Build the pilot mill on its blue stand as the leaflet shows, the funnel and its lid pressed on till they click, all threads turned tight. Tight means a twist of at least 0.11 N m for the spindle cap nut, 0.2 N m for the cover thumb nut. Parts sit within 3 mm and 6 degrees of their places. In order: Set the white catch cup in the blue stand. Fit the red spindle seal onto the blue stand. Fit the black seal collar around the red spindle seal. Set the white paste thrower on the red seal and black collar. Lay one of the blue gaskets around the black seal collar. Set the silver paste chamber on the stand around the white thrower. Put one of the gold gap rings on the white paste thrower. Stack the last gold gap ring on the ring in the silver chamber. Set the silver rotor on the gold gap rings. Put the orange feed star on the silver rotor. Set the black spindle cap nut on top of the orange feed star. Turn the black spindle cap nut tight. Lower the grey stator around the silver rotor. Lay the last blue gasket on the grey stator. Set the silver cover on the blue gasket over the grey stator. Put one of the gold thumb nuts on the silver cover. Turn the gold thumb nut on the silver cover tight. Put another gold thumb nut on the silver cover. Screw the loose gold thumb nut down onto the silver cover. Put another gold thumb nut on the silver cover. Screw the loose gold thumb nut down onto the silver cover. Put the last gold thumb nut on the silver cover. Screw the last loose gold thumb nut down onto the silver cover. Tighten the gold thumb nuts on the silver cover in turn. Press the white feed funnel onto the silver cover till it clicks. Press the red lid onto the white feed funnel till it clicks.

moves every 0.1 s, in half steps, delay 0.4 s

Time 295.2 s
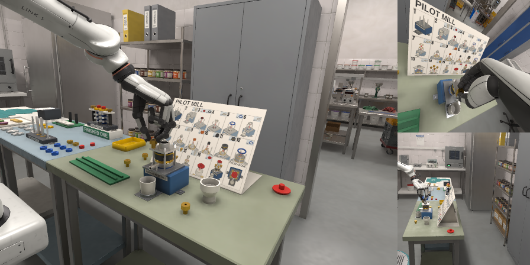C515 R465551424499600500597501525011t521550676i534582677m508584678r486559586l470557578e366453341

R500506502498568500500
R502506502498566502500
R502508500498566502500
R500508500498568502500
R500506502498566502500
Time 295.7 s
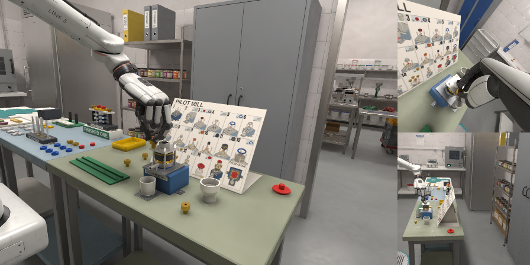C515 R465551424500600500594500465010t521551676i533582677m508583677r486559586l470557578e375451349

R502508502498554502500
R500508500498538502500
R500506498498520502500t503504499i500502501
hold
R500508498500502502500
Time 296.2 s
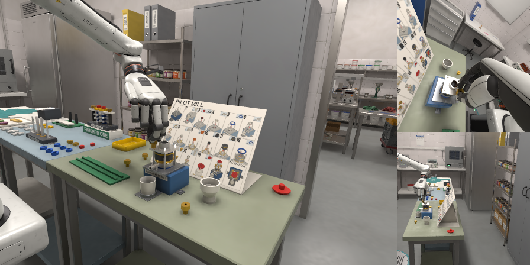C515 R465551424500600500556500417010t521551676i533581677m508584678r486559586l470557578e387453366

hold
R500506498500500500500t503503499i499500500m500498499
R498504498500496500500t501501500i500499500m500499500
R498504498500490500500t500499500i500501500m500501500
R500504498500478500500t500499500m500502500
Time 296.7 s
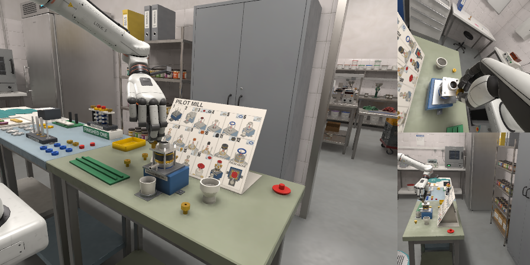C515 R465551424499600499545500411010t520551676i533582677m508584677r486559586l470557578e391454372

R498504498500466500500t500498500i500503500m500503500
R498502498500448500500t500497500i500503500m500503500
R498502498500432500500
R498500496500426500500t500499500i500501500
R498498496502424500500
